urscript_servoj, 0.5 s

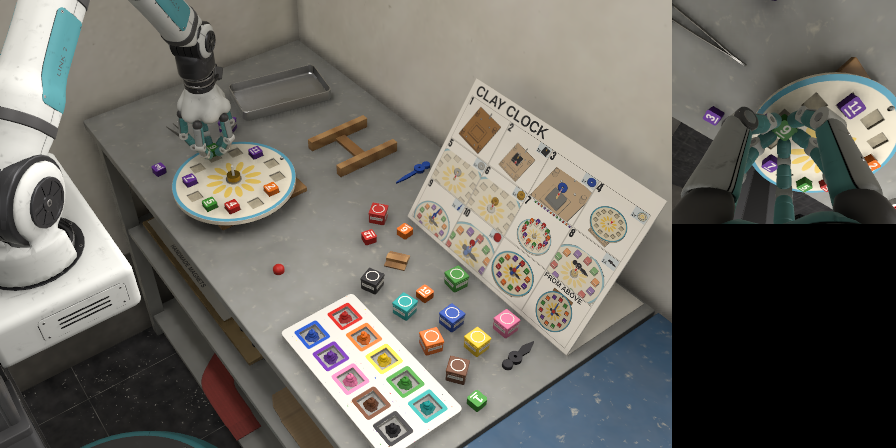R joints -39 44 100 0 36 139, 487 341 854, 0 0 -100, -17 -99 0, 21, tips 0 -19 147, 19 -6 146, 11 15 146, -11 15 146, -16 -5 146. Torso joints 718. Base. Camera -1 -877 1838, 39 61 -69, 82 -57 -3
servoj([-0.6741, 0.7726, 1.7396, -0.0036, 0.6271, 2.4180])
rq_move(221)
set_thumb([0.000, -0.019, 0.147])
set_index([0.019, -0.006, 0.146])
set_middle([0.011, 0.015, 0.146])
set_ring([-0.011, 0.015, 0.146])
set_little([-0.016, -0.005, 0.146])
set_torso([0.718])
set_base([0.000, 0.000, 0.0000])

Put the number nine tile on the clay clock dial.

servoj([-0.6658, 0.7760, 1.7794, 0.0274, 0.5388, 2.3844])
rq_move(244)
set_thumb([0.000, -0.007, 0.141])
set_index([0.004, -0.002, 0.138])
set_middle([0.004, 0.004, 0.139])
set_ring([-0.002, 0.003, 0.139])
set_little([-0.003, -0.004, 0.139])
